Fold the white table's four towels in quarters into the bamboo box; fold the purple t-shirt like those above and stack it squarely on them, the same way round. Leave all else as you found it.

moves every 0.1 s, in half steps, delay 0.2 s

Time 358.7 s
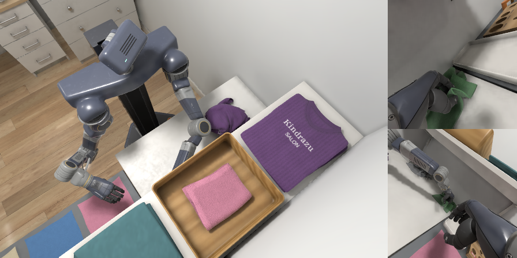C567 R412773289531594486585466460036t515521624i521572625m504572625r487573622l472574609e359798343 L481806255504597477483523596001t517457622i521441625m503443625r487446621l472444610e508767364

L524458545m501506498
L526458552498500500500
L529462557
L530464561t500485494r500501500l500501500
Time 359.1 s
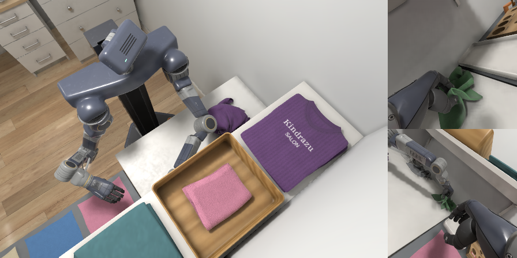C567 R412773289531594486585466460036t515521624i521572625m504572625r487573622l472574609e359798343 L486798264505597475483525595001t517458622i521441626m504443625r487447622l472445610e517769370

L532468563e544508540
L532472563e541506541
L528478561i499513496
L526484554i499513495
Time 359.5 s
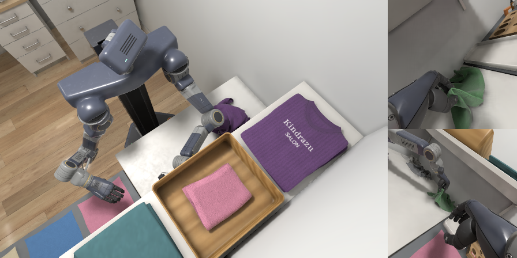C567 R412773289531594486585466460036t515521624i521572625m504572625r487573622l472574609e358798343 L493791277505597475483526595001t517457622i521441626m504443625r487447622l472446610e526772379

L519490540m500506497r500501500
L510496525i500513495
L505498512
hold
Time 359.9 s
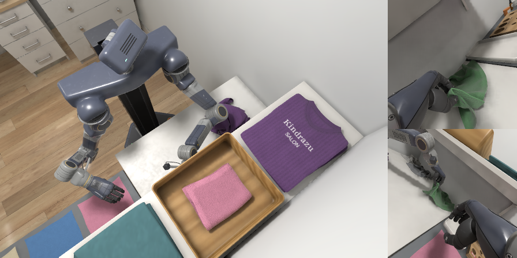C567 R412773289531594486585466460036t515521624i521572625m504572625r487573622l472574609e359798343 L496788286505597475483526595001t517457622i520441626m504443625r487447622l472446610e530774385

hold
hold
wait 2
B497500500
B489499500
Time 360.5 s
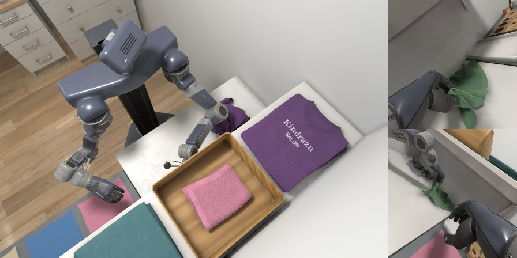C567 R412773289531594486585466460036t515521624i521572625m504572625r487573622l472574609e359798343 L497789286505597475483525595000t517458622i522441626m504443625r487448622l472446610e530774386

B477497500
R496496507498500500500 B464496500
B454495499
B447494499
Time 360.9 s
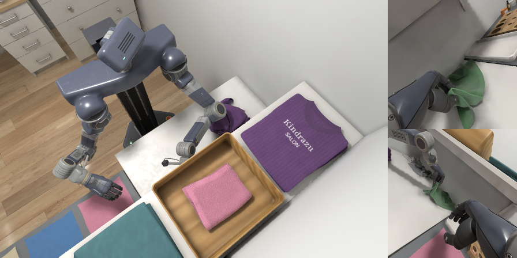C567 R408773294531594486585466460036t515521624i521572625m504572625r487573622l472574609e355798347 L493789291505597476483525595000t517458623i522441626m504443625r487448622l472446610e527774390

B441493500
B438493500
L500498502 B438493499
B441493499
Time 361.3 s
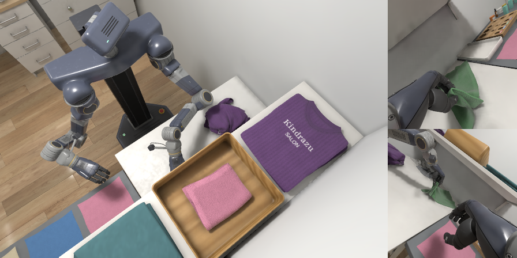C567 R389773316531594486585465460036t515521624i521572625m504572625r487573622l472574609e335798370 L474789313505597475483525595000t517458623i522441626m504443625r487448622l472446610e507774412

B445494500
B452495500
B461496500
B471497500
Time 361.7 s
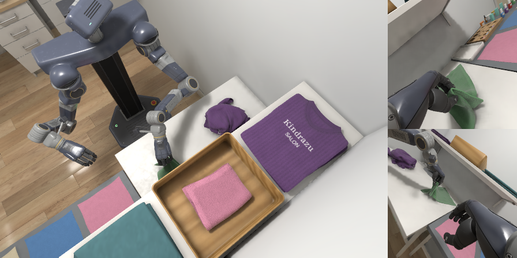C567 R372773335532594485585465460036t515521624i521572625m504572625r487573622l472574609e319798388 L457788331505597475483525595000t517458623i522441626m504443625r487448622l472446610e491774431

B483498500
hold
hold
hold
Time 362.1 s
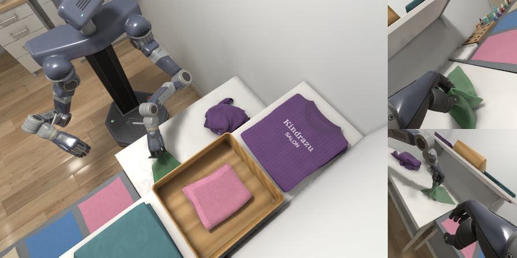C567 R366772342532594485585465460036t515521624i521572625m504572625r487573622l472574609e313798395 L451788338505597475483526595000t517458622i522441626m504443625r487448622l472446610e485774437

hold
hold
hold
hold
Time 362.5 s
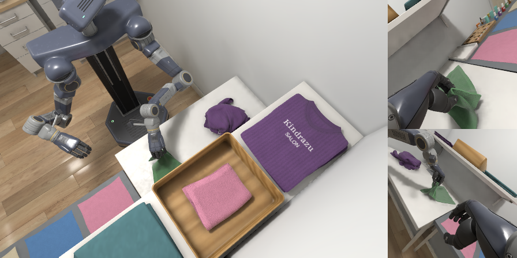C567 R367773341531594485585465460036t515521624i521572625m504572625r487573622l472574609e313798394 L452788337505597475483525595000t517458622i522441626m504443625r487448622l472446610e485774437

hold
hold
hold
R499494504 L499494504
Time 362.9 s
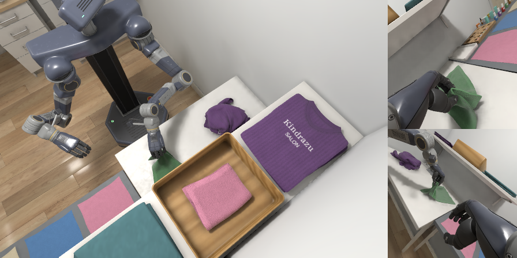C567 R367773341531594485585465460036t515521624i521572625m504572625r487573622l472574609e313798395 L451788337505597475483525595000t517458623i522441626m504443625r487448622l472446610e485774437

R499484504e500486500 L499482504e500486500
R501470502e502470500 L500468502e500470500
R501458502e500460498 L501458502e500458500
R499448504e496454493 L501450502e500456498
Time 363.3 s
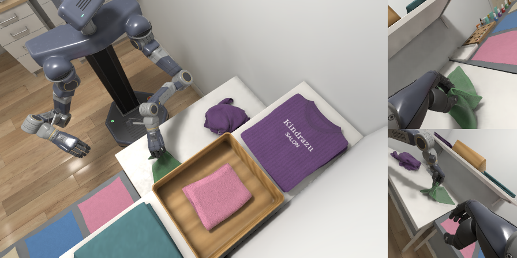C567 R367770341531594485585465460036t515521624i521572625m504572625r487573622l472574609e313797394 L451786338505597475483525595000t517458622i522441626m504443625r487448622l472446610e485773437

R499450504e496454493 L501450502e500456498
R501456502e499458498 L500456502e500458498
R501456502e499458498 L499458504e500458500
R501458502e500458498 L499458504e500460500
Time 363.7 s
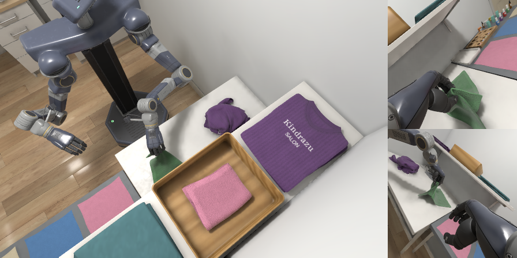C567 R367760341531594485585466460036t515521624i521572625m504572625r487573622l472574609e312787393 L451775337505597475483525595000t517458622i522441626m504443625r487448622l472446610e485763437

R500460502e502462500 L501460502e500460500
R500460502e500460500 L501458502e500460500
R501458504e500460500 L501458502e500460500
R501458504e502460500 L500460502e500460500
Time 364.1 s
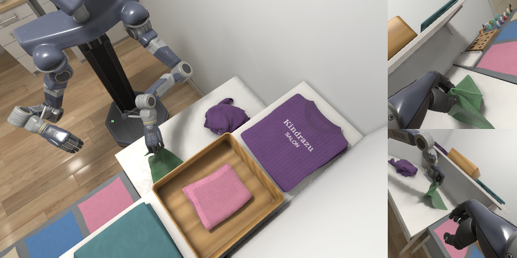C567 R367751341531594485585465460036t515521624i521572625m504572625r487573622l472574609e312778393 L451766337505597475483525595000t517458622i522441626m504443625r487448622l472446610e485754437

R500460502e502460500 L499460504e500460500
R500466502e505464505 L499466504e500464502
R501478504e508476510 L501478502e499472504
hold
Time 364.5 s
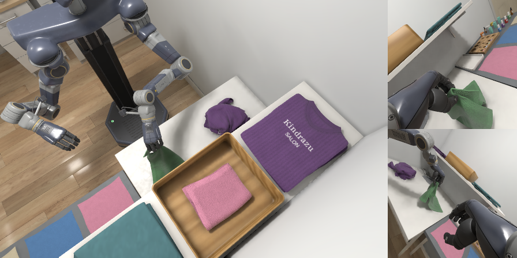C567 R367742341531594485585466460036t515521624i521572625m504572625r487573622l472574609e312769393 L451757338505597475483525595000t517458622i522441626m504443625r487448622l472446610e485745437

hold
hold
hold
hold
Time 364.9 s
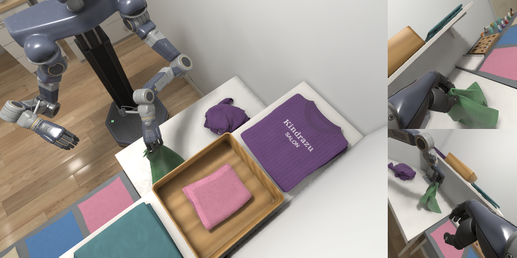C567 R367740341531594485585465460036t515521624i521572625m504572625r487573622l472574609e313766395 L452756337505597475483525595000t517458622i522441626m504443625r487448622l472446610e485742437

L499496504
hold
R500498502
L501496502
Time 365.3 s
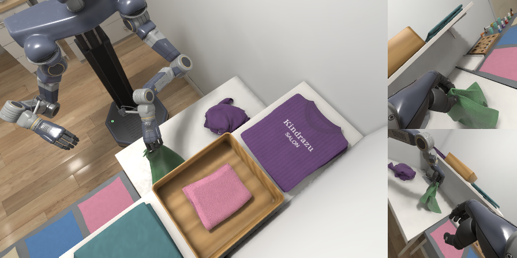C567 R367740341531594485585465460036t515521624i521572625m504572625r487573622l472574609e313765395 L451756337505597475483525595000t517458622i522441626m504443625r487448622l472446610e485741437

L503490505
L506480508
L512464511502500500500
L515450514
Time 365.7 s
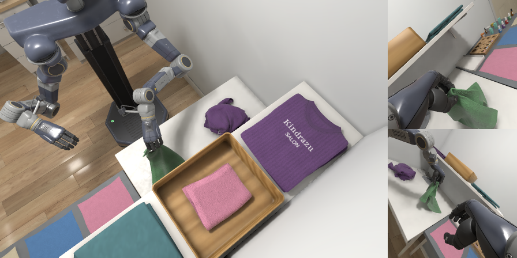C567 R367740341531594485585465460036t515521624i521572625m504572625r487573622l472574609e313765395 L452754338505597475483525595000t517458622i522441626m504443625r487448622l472446610e486741437

L519438517502500500500
L520432517504500501500
L522428518504500501500e519454490
L522428518504500501500
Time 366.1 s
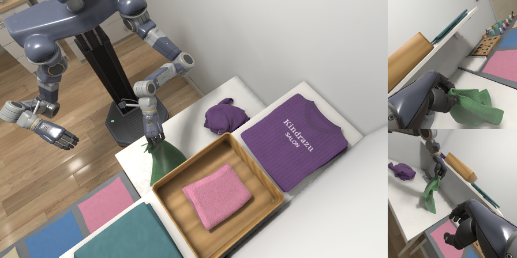C567 R367740341531594485585465460036t515521624i521572625m504572625r487573622l472574609e313765395 L456741341504597477483523596000t517458623i522441626m504443625r487448622l472446610e489735435

L522430520504500501500
L522430520504500501500
L522428518
L520430517502500499500
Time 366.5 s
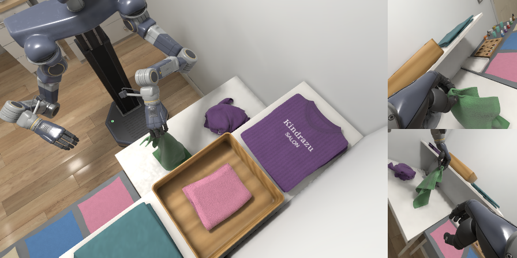C567 R367740341531594485585465460036t515521624i521572625m504572625r487573622l472574609e313765395 L461726345503598480483520596000t517458623i522441626m504443625r487448622l472446610e492725434

L519438517504500499500e508454494
L515448514e509458498
L514464512502500500500
L508478508
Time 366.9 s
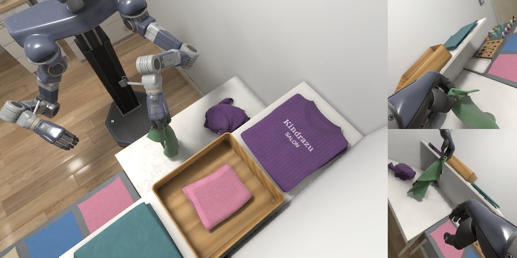C567 R367740341531594485585465460036t515521624i521572625m504572625r487573622l472574609e313765395 L465712348504598482483518597000t517458623i522441626m504443625r487448622l472446610e494715433

L503488505
hold
hold
hold
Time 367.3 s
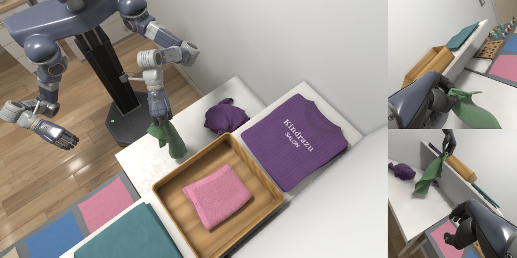C567 R367740341531594485585465460036t515521624i521572625m504572625r487573622l472574609e313765395 L466709349503598483483517597000t517458623i522441626m504443625r487448622l472446610e494713433

hold
hold
hold
hold
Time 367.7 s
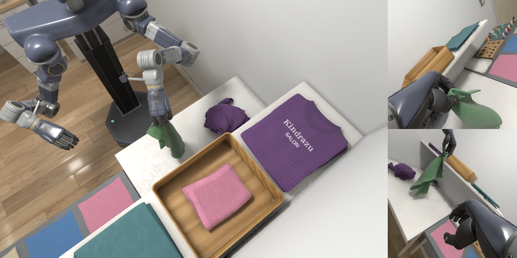C567 R367740341531594485585465460036t515521624i521572625m504572625r487573622l472574609e313765395 L466709348503598483483518597000t517458623i522441626m504443625r487448622l472446610e494713433

hold
hold
hold
hold
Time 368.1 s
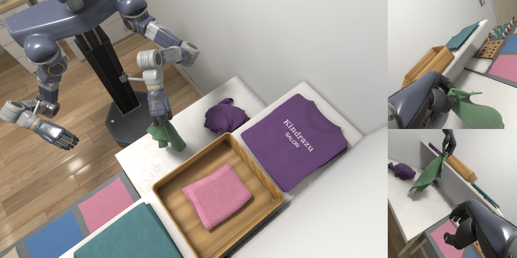C567 R367740341531594485585465460036t515521624i521572625m504572625r487573622l472574609e313765395 L466710348503598483483518597000t517458623i522441626m504443625r487448622l472446610e494713433

hold
hold
hold
hold
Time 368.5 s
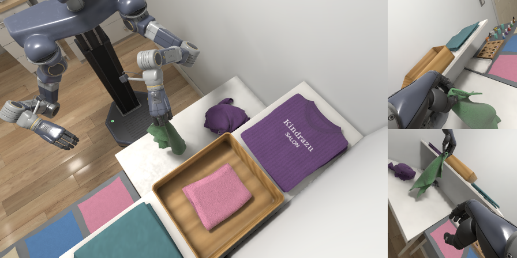C567 R367740341531594485585465460036t515521624i521572625m504572625r487573622l472574609e313765395 L466710348503598483483518597000t517458623i522441626m504443625r487448622l472446610e494713433

hold
hold
hold
hold
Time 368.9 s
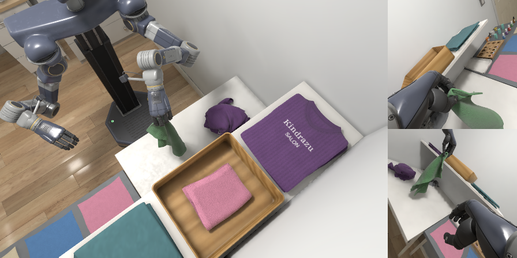C567 R367740341531594485585465460036t515521624i521572625m504572625r487573622l472574609e313765395 L466710348503598483483518597000t517458623i522441626m504443625r487448622l472446610e494713433

hold
hold
hold
hold
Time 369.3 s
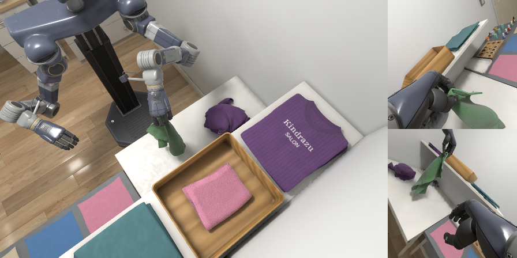C567 R367740341531594485585465460036t515521624i521572625m504572625r487573622l472574609e313765395 L466710348503598483483518597000t517458623i522441626m504443625r487448622l472446610e494713433

hold
hold
hold
hold
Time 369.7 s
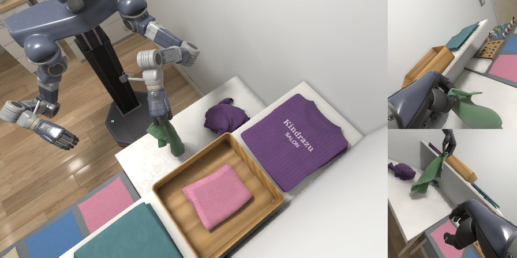C567 R367740341531594485585465460036t515521624i521572625m504572625r487573622l472574609e313765395 L466710348503598483483518597000t517458623i522441626m504443625r487448622l472446610e494713433

hold
hold
hold
hold
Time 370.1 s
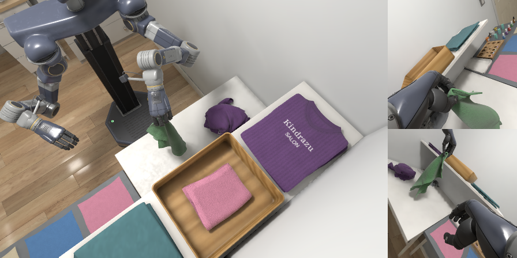C567 R367740341531594485585465460036t515521624i521572625m504572625r487573622l472574609e313765395 L466710348503598483483518597000t517458623i522441626m504443625r487448622l472446610e494713433

hold
hold
hold
hold
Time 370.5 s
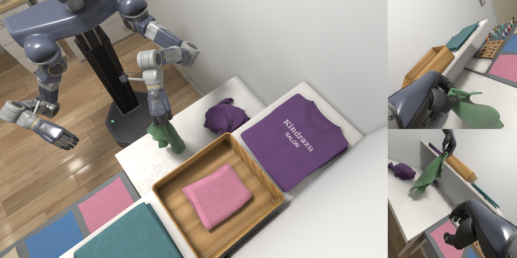C567 R367740341531594485585465460036t515521624i521572625m504572625r487573622l472574609e313765395 L466710348503598483483518597000t517458623i522441626m504443625r487448622l472446610e494713433

hold
hold
hold
hold
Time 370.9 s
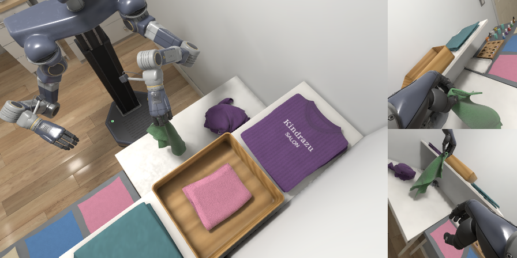C567 R367740341531594485585465460036t515521624i521572625m504572625r487573622l472574609e313765395 L466710348503598483483518597000t517458623i522441626m504443625r487448622l472446610e494713433

hold
hold
hold
hold
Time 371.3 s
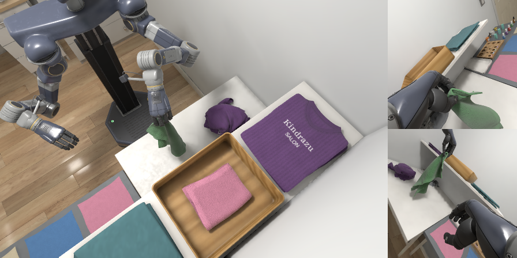C567 R367740341531594485585465460036t515521624i521572625m504572625r487573622l472574609e313765395 L466710348503598483483518597000t517458623i522441626m504443625r487448622l472446610e494713433

hold
hold
hold
hold
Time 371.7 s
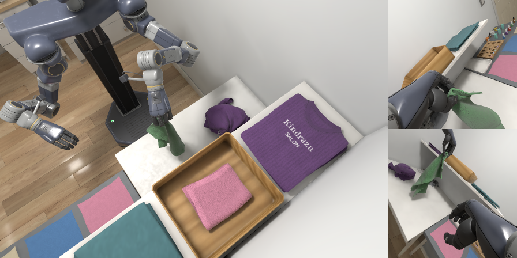C567 R367740341531594485585465460036t515521624i521572625m504572625r487573622l472574609e313765395 L466710348503598483483518597000t517458623i522441626m504443625r487448622l472446610e494713433

hold
hold
hold
hold
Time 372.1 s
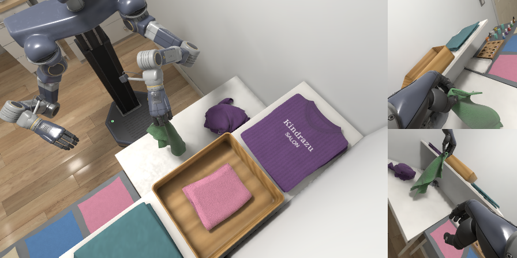C567 R367740341531594485585465460036t515521624i521572625m504572625r487573622l472574609e313765395 L466710348503598483483518597000t517458623i522441626m504443625r487448622l472446610e494713433

hold
hold
hold
hold
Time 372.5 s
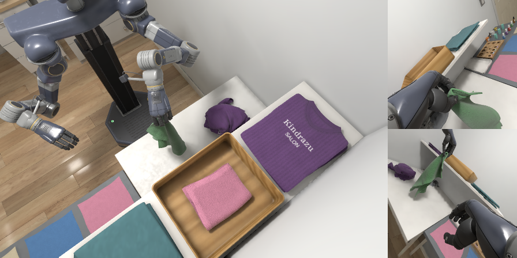C567 R367740341531594485585465460036t515521624i521572625m504572625r487573622l472574609e313765395 L466710348503598483483518597000t517458623i522441626m504443625r487448622l472446610e494713433

hold
hold
hold
hold
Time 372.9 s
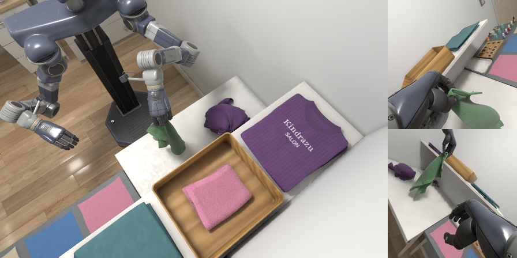C567 R367740341531594485585465460036t515521624i521572625m504572625r487573622l472574609e313765395 L466709348503598483483518597000t517458623i522441626m504443625r487448622l472446610e494713433

hold
hold
hold
hold
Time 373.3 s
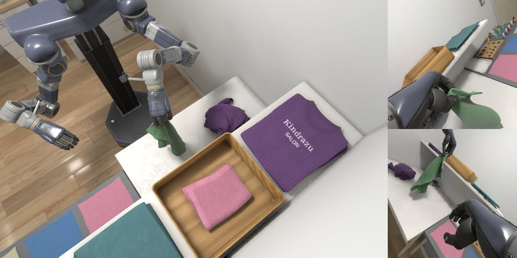C567 R367740341531594485585465460036t515521624i521572625m504572625r487573622l472574609e313765395 L466710348503598483483518597000t517458623i522441626m504443625r487448622l472446610e494713433

hold
hold
hold
hold
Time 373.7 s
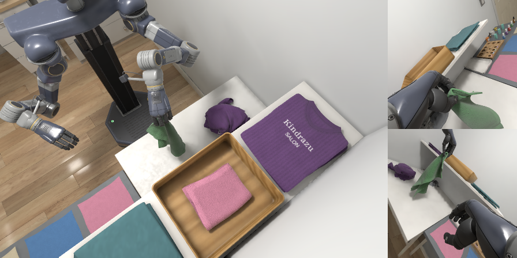C567 R367740341531594485585465460036t515521624i521572625m504572625r487573622l472574609e313765395 L466710348503598483483518597000t517458623i522441626m504443625r487448622l472446610e494713433

hold
hold
hold
hold
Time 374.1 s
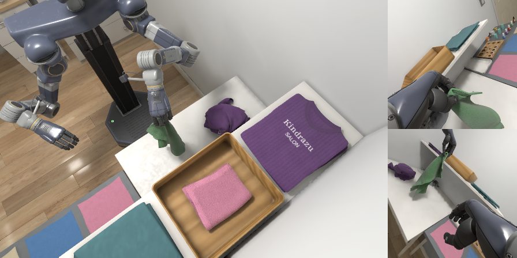C567 R367740341531594485585465460036t515521624i521572625m504572625r487573622l472574609e313765395 L466710348503598483483518597000t517458623i522441626m504443625r487448622l472446610e494713433

hold
hold
hold
hold
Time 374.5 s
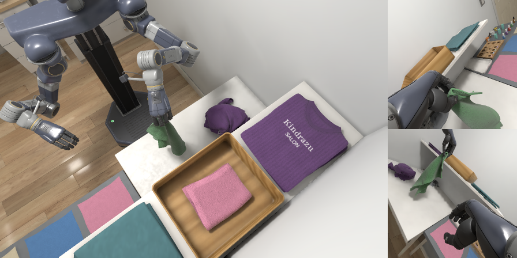C567 R367740341531594485585465460036t515521624i521572625m504572625r487573622l472574609e313765395 L466709348503598483483518597000t517458623i522441626m504443625r487448622l472446610e494713433

R506496501500500498500 L501500502500498500500
R514494501503502497500i500499500m500501500r500499500 L501500502500496500500
R527492498506502493500t500505499i500497499m500499500 L500500502500492500500
R540490497509502488500t500501500i500499500l500499500 L500500502500488500500
R550488496512504486500t500505500i500497500 L500502502500486500500
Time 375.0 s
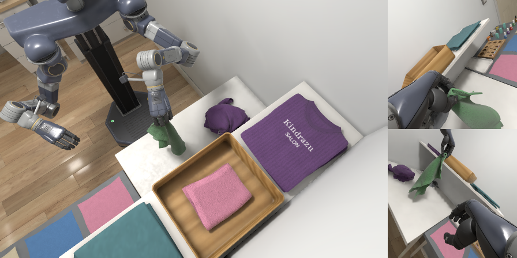C567 R370739341534593488584464458035t515522624i521570625m504573625r487572622l472574609e314765393 L466710348504598483480517596000t517458623i522441626m504443625r487448622l472446610e494713432

R557486495514504485500t500499501i500501501r500499500 L500502502500484500500
R557484493513504482500t500504499i500498499m500499500 L501502502498484500500
R557486493513504482500t500498500i500501500l500499500 L500502502498484500500
R557486495514504483500 L500502502500484500500
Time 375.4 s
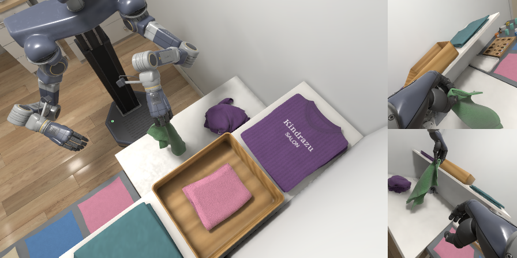C567 R382736339544590496578459452031t515525624i521569625m504571625r487571622l472574609e317765389 L466711348506598483468518593000t517458623i522441626m504443625r487448622l472446610e493712431

R557486495514506483500m500501501r500499500 L500502500500482500500
R557484495512506484500t500504500i500498500m500500501 L500502500500482500500
R557486495512504484500t500500501i500499500m500499500l500499500 L501500502500484500500
R557486495513504482500t500505499i500497499m500498499 L501502502500484500500
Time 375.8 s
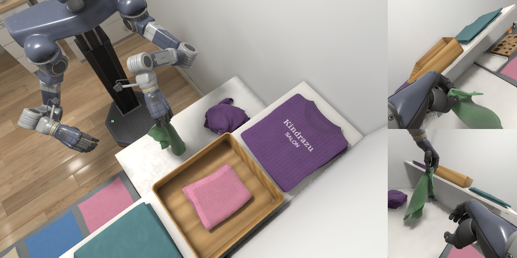C567 R394734338554584503572457445032t515524624i521570625m504571625r487571622l472573609e320765386 L466711348508598484458518589000t517458623i522441626m504443625r487448622l472446610e492712429

R559486496513506482500t500499500i500501500m500498500e517500488 L501502502500482500500
R559486496513504482500m500499500 L500502502500482500500
R557486495513504482500m500501500r500499500l500499500 L500502502500484500500
R557486495514506483500m500499500 L500502500500484498500
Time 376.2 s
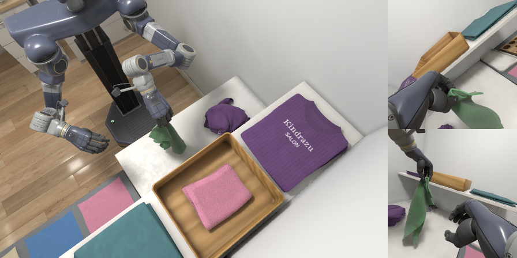C567 R409730337565575510563454438028t515526624i521569625m504569625r487570622l472572609e326765382 L466712347510598485445518582000t516458623i522441626m504443625r487448622l472446610e489710426

R557486495514506485500m499500500 L502502500500484498500
R557486495512504484500t500505500i500497500m500498500 L501502502500484500500e490490489
R559486496513504482500t500499500i500500501m500501500r500499500l500499500 L500502502500484500500
R559486496513504482500t500506499i500497500m500498500 L500502502500482500500
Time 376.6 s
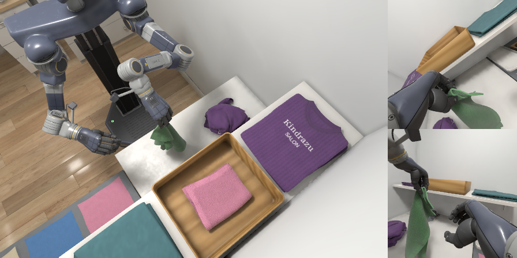C567 R422727335574566516556454431028t515526624i521569625m504569625r487569622l472571609e331765379 L467713347512598487435518574000t516458622i522441626m504443625r487448622l472446610e487709424

R557486495513506482500t500499500i500499500m500499500 L500502500500482500500
R557486495514506483500i500500499 L500502500500484500500
R557488495514504483500i500501500 L500502500500484500500
R550488496512504486500 L500502502500486500500
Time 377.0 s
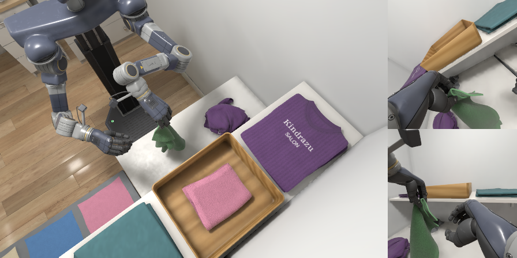C567 R436724334582554520547456424025t515528624i521567625m504568625r487568622l472570609e338765377 L467714347513598489426518565000t516458622i522441626m504443625r487448622l472446610e484708421

R542490498509504488500 L501502502500488500500
R531492499507504489500 L501500502500490500500
R518496500 L500500502500494500500
R508496502500500498500
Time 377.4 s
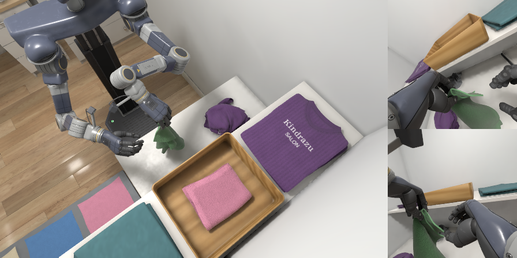C567 R445722333587545521542458420026t515527624i521568626m504568625r487568622l472570609e342765375 L467715346514598490420517558000t516458622i522441626m504443625r487448622l472446610e483707420

L499498504
hold
R499500504
hold
hold
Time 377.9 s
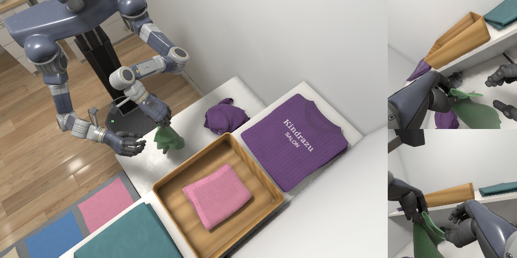C567 R447721333588543522541458419026t515527624i521568626m504568625r487568622l472570609e344765375 L467715346514599490419517557000t516458622i522441626m504443625r487448622l472446610e482707419

hold
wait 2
R503500505
R508500508
R516504512
